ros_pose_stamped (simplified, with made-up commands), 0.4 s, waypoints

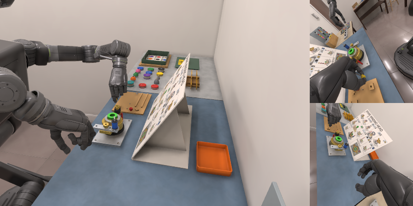R 431 -288 163, 0 0 -100, 83 56 0, 22, tips 15 28 125, 24 65 125, 6 65 126, -10 40 66, -21 39 59. L 467 132 71, 1 0 -100, 2 100 0, 0, tips 15 -37 124, 16 -59 125, 7 -45 63, -10 -43 56, -22 -42 51. Base. Camera 619 -703 533, 2 87 -50, 100 -1 3
right_pose: {position: {x: 0.4308, y: -0.2881, z: 0.1625}, orientation: {x: -0.468, y: -0.884, z: -0.001, w: 0.003}}
right_gripper: {position: 0.0219}
right_thumb: {thumb_x: 0.0147, thumb_y: 0.0283, thumb_z: 0.1245}
right_index: {index_x: 0.0235, index_y: 0.0650, index_z: 0.1253}
right_middle: {middle_x: 0.0064, middle_y: 0.0653, middle_z: 0.1256}
right_ring: {ring_x: -0.0099, ring_y: 0.0404, ring_z: 0.0661}
right_little: {little_x: -0.0210, little_y: 0.0394, little_z: 0.0594}
left_pose: {position: {x: 0.4667, y: 0.1317, z: 0.0709}, orientation: {x: 0.008, y: 1.000, z: -0.001, w: 0.003}}
left_gripper: {position: 0.0000}
left_thumb: {thumb_x: 0.0154, thumb_y: -0.0373, thumb_z: 0.1241}
left_index: {index_x: 0.0157, index_y: -0.0592, index_z: 0.1249}
left_middle: {middle_x: 0.0067, middle_y: -0.0451, middle_z: 0.0629}
left_ring: {ring_x: -0.0099, ring_y: -0.0427, ring_z: 0.0558}
left_little: {little_x: -0.0220, little_y: -0.0416, little_z: 0.0511}
base: {forward: 0.0000, left: 0.0000, turn_left: 0.000}

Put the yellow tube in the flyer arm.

right_pose: {position: {x: 0.4308, y: -0.2883, z: 0.1627}, orientation: {x: -0.468, y: -0.884, z: -0.001, w: 0.003}}
right_gripper: {position: 0.0218}
right_thumb: {thumb_x: 0.0148, thumb_y: 0.0284, thumb_z: 0.1245}
right_index: {index_x: 0.0234, index_y: 0.0647, index_z: 0.1256}
right_ring: {ring_x: -0.0099, ring_y: 0.0405, ring_z: 0.0652}
right_little: {little_x: -0.0209, little_y: 0.0393, little_z: 0.0591}
left_pose: {position: {x: 0.4534, y: 0.0651, z: 0.0959}, orientation: {x: 0.008, y: 1.000, z: -0.001, w: 0.003}}
left_thumb: {thumb_x: 0.0169, thumb_y: -0.0477, thumb_z: 0.1209}
left_index: {index_x: 0.0171, index_y: -0.0488, index_z: 0.1213}
left_middle: {middle_x: 0.0067, middle_y: -0.0451, middle_z: 0.0628}
left_ring: {ring_x: -0.0100, ring_y: -0.0427, ring_z: 0.0557}
left_little: {little_x: -0.0217, little_y: -0.0420, little_z: 0.0513}
